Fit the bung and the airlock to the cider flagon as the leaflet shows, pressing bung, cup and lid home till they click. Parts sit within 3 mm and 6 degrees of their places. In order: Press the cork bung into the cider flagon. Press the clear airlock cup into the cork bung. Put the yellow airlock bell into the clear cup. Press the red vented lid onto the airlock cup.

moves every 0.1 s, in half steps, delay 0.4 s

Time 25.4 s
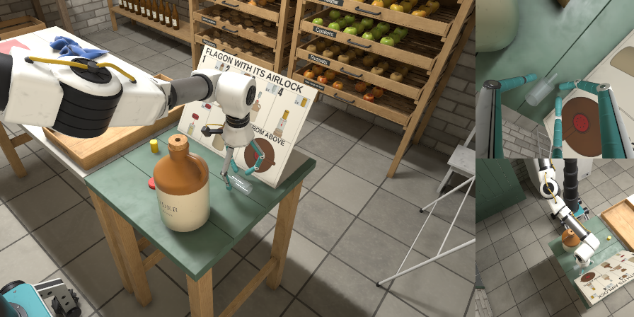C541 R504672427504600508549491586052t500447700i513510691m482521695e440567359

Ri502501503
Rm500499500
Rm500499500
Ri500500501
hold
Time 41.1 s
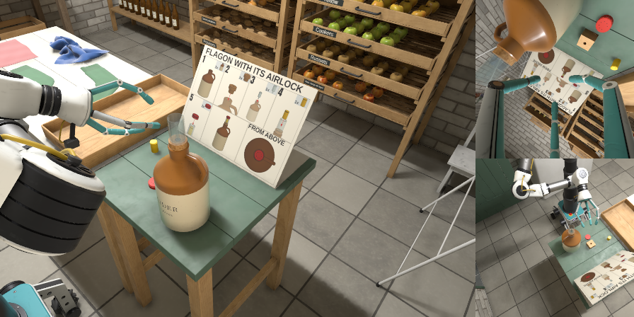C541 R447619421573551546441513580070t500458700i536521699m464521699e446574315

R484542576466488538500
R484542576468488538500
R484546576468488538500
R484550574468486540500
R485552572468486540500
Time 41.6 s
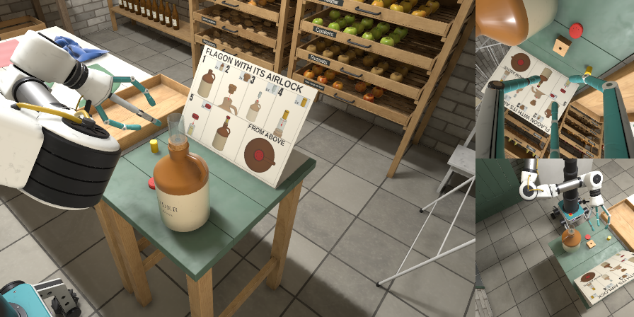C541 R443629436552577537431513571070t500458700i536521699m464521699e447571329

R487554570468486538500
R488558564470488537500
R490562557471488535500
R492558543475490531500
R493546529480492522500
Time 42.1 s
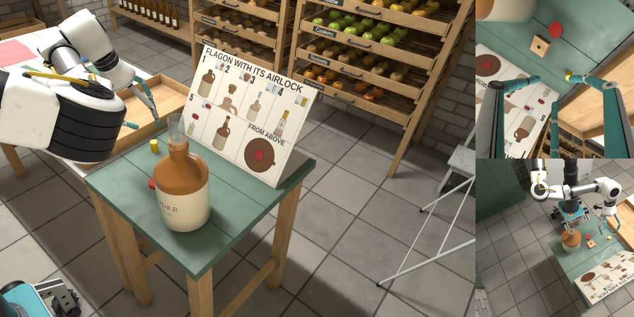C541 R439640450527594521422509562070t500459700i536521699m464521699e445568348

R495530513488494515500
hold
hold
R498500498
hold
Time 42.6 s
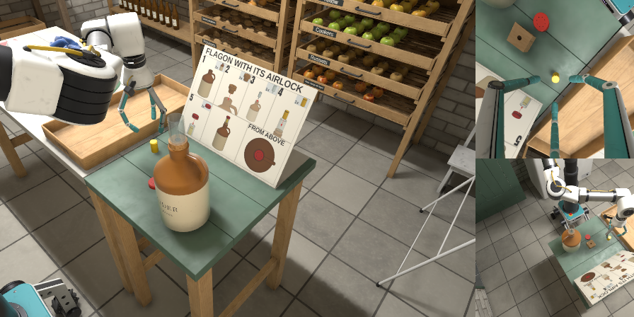C541 R436653460503600503416501554070t500458700i536521699m464521699e436566366

hold
R500518500t500503500i498499500m502499500
R502536500t500509500i493496500m507496500e489506509
R502554498t500512500i490494500m510494500
R500558500t500512500i490494500m510494500
R500552498t500512500i490494500m510494500
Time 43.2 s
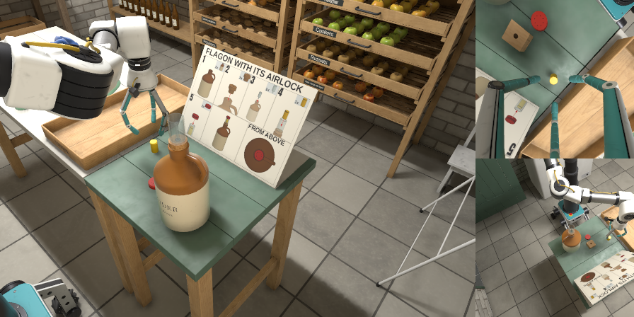C541 R436655460500600500415500553070t500458700i536521699m464521699e435566369

R498540498t500512500i490494500m510494500
R498524498t500512500i490494500m510494500
Rt500505500i492495500m504498500
Rt500503500i496498500m504498500
R498500500t500503499i498499499m503498499
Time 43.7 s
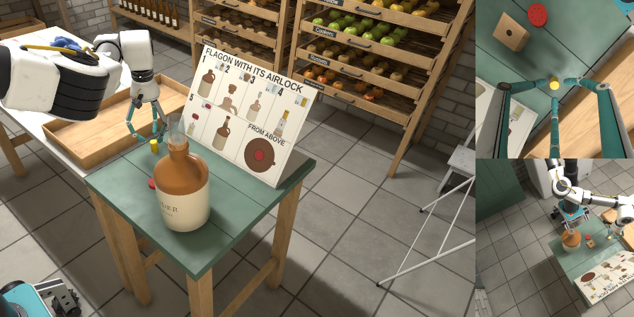C541 R436664460500600500415500553040t500475700i523513699m477513699e432569370

Rt500508497i494497497m508495497
Rt500511496i488493495m513492495
Rt500511496i487492495m514492495
hold
hold
R498474498
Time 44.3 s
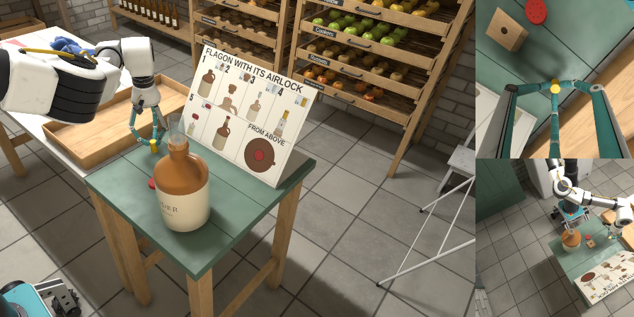C541 R436668460500600500415500553019t500486699i515508699m485509699e430570371

R498446498
R500408498
R500382496
R503364490i486493496
R505356485e548440479
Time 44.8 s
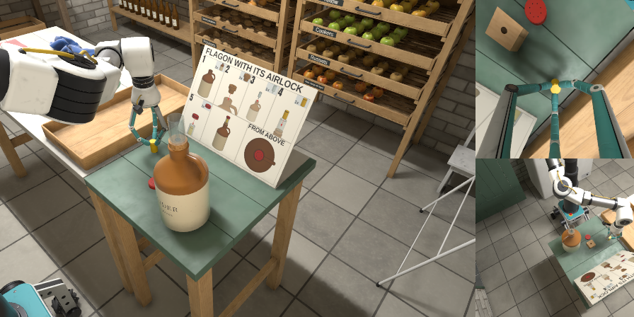C541 R436667460500600500415500553018t500487699i514508699m486509699e430570371

R508354477
R511354471
R514356464
R520358456
R525364445
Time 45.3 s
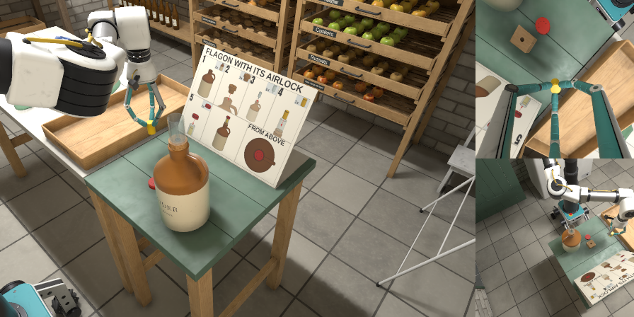C541 R437646459500600501415500553017t500487698i514508699m486509699e438563366

R531370434500500500500
R536380422
R541388411t500509498i486493495m514491495e544448421
R546400403e543444409
R551410394e542432399
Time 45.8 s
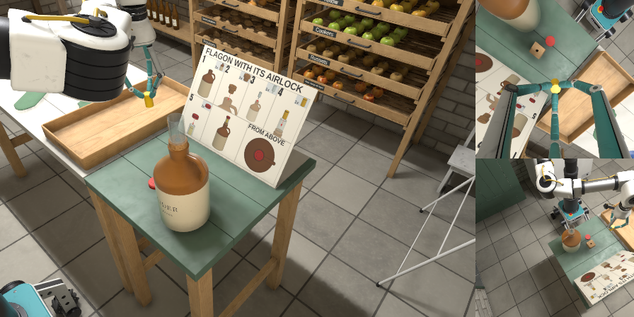C541 R441617451500600501415500553017t500487698i514508699m486509699e448551359

R555424388e537436390
R558436381498500502500t500507498i489494496m512494496
R560450377t500506498i490495496m511495496
R560460375i491496496
R560472377t500506498
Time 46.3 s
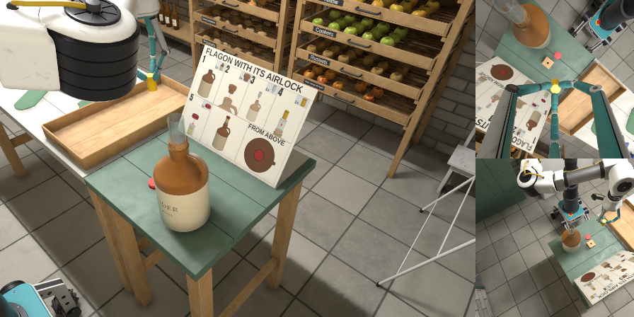C541 R448597436501600502415500553017t500487699i514508699m485508699e456540342

R554480384500500500500m510494496
R543488407
R531492432
R516496462
R506496483
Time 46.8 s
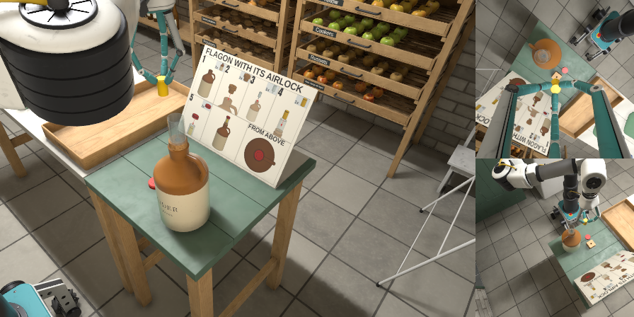C541 R461586412500600502415499553018t500487699i514508699m486509699e460533319

R499498494498500500500
hold
hold
hold
R498510500500500498500
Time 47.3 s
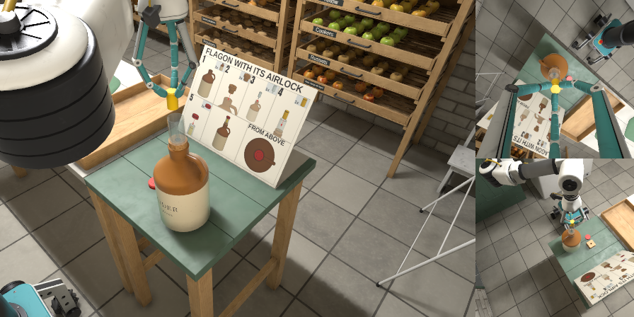C541 R469585396500600502415499553018t500487699i514508698m485508699e459531306

R498522498502500496500
R498534498
R498538498
R498540498
R498538500e497508488
R496534500
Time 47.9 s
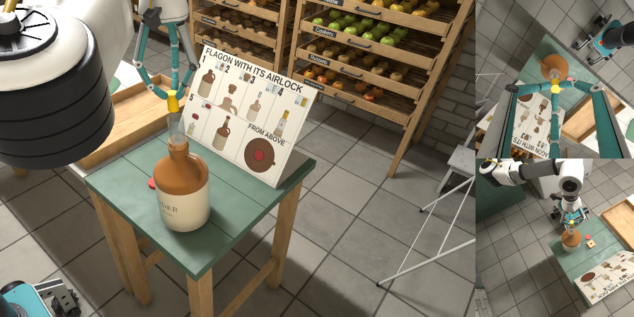C541 R469586396500600501415499553018t500487699i514508698m485508699e459532305

R496526500
R496518498
hold
R496504500i491495497m511495496
R496500500
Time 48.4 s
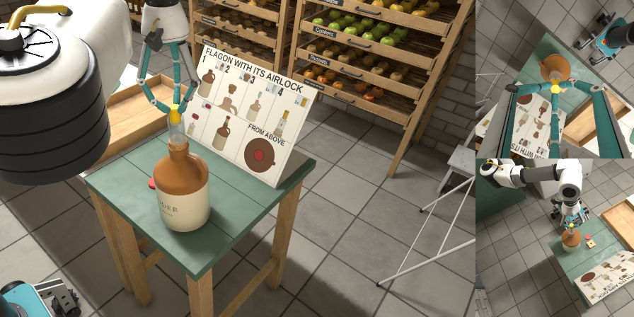C541 R469594395501600502415500553018t500487699i514508698m485508699e459534304

hold
hold
Rt500504499i493497498m508496498
Rt500501499i498499499m503499499
Rt500499500i501500500m499500500
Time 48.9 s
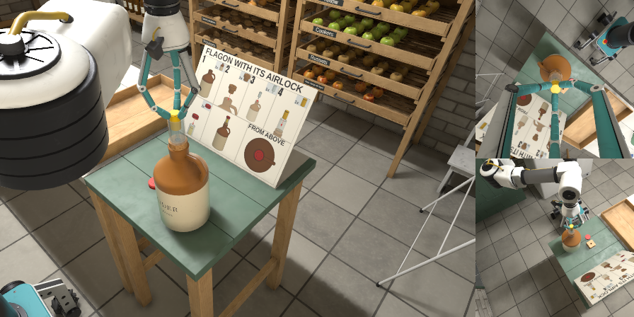C541 R469597395501600502415500553018t500487699i514508699m486509699e459535303

Rt500499500i501501500m499501500
Rt500498500i501501500m498501500
Rt500498500i502501500m498501500
Rt500493500i505503500m495502500
Rt500491500i506503500m495503500
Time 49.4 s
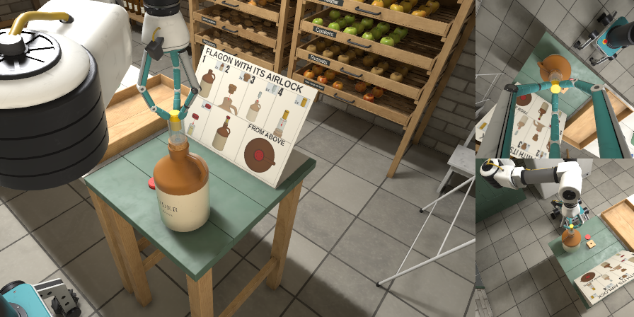C541 R469597395501600502415500553021t500485699i515509699m484509699e459535303

Ri504502500m497502500
Rm499501500
Rm499500500
hold
hold
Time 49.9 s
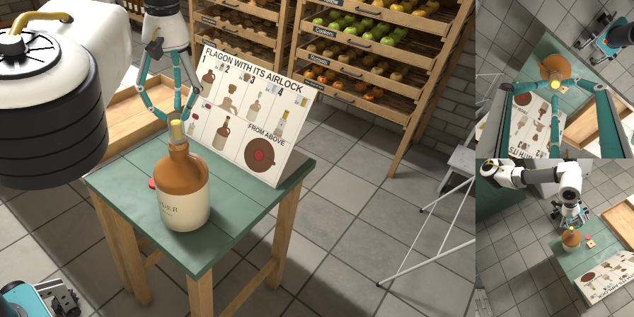C541 R469597395501600502415500553035t500477699i521512699m479512699e459535303

R492476505t500494500i506503500m495503500
R483458514500498498500t500488500i510506500m490506500
R460452538500496498500t500484500i514508500m486508500
R432462565500494500500t500487500i511507500m488507500
R410478586498494500500m493504500
R401490597498494500500
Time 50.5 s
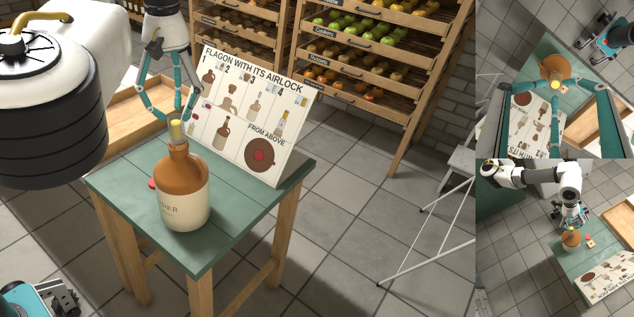C541 R469597395501600502415500553040t500473699i523513699m477513699e459535303

R400508599498494500500e499512603
R401528595500494500500
R412558583500494500500
R427586568500494500500
R448612546500494502500
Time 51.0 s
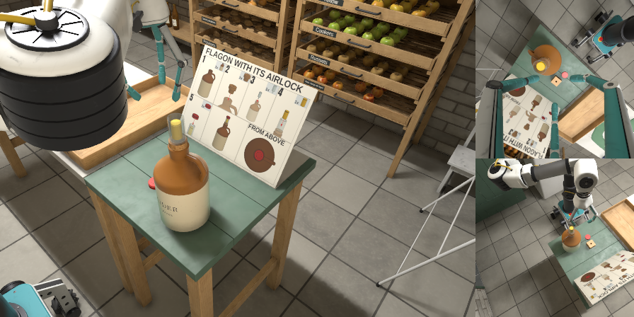C541 R457590408501600501414500550075t500456699i538522699m462522699e460535317

R471626527500492502500
R489634509
R500638498500492500500
R503640492
R505640489502492500500e484554484
